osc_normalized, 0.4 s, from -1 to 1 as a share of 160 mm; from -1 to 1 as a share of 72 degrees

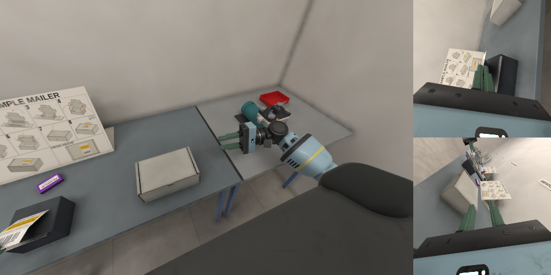R 480 -221 929, 21 97 -9, 30 2 95, 30. L 400 408 911, 77 -60 -20, -26 -1 -97, 0. Base. Camera 178 -31 1333, 63 -26 -73, -39 -92 0

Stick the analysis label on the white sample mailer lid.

[0.000, 0.000, 0.000, 0.000, 0.000, 0.000, 0.45, 0.000, 0.004, 0.094, 0.000, 0.000, 0.000, 1.00, 0.000, 0.000, 0.000]
